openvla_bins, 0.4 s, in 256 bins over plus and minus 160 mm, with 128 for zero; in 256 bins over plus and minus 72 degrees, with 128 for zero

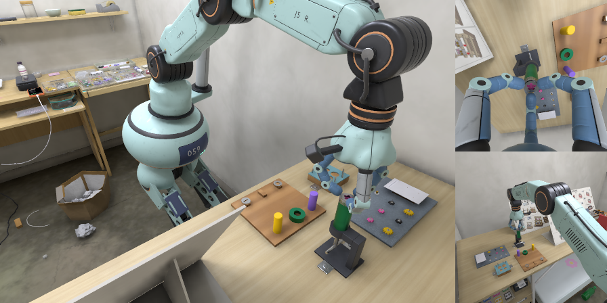R 213 83 470, 3 85 52, 18 -52 84, 23, tips 0 -20 133, 17 9 132, -16 9 133. Base. Camera 478, -4 -85 -53

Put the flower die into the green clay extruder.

125 124 131 127 129 127 52 128 124 128 131 130 128 125 131 128 128 128 128
